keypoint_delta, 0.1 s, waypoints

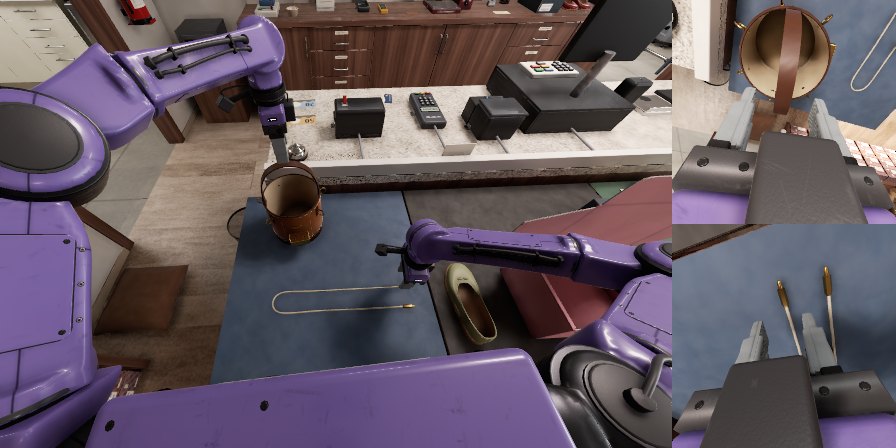R 195 636 247, 0 100 0, -4 0 -100, 40. L -135 375 478, 0 100 0, 18 0 -98, 60. Base. Head -6 56. Camera 1532, 0 83 56, 100 0 0

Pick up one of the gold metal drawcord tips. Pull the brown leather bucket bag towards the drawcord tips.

R500500500500499492500499510 L500501500499500505501500495 E500499
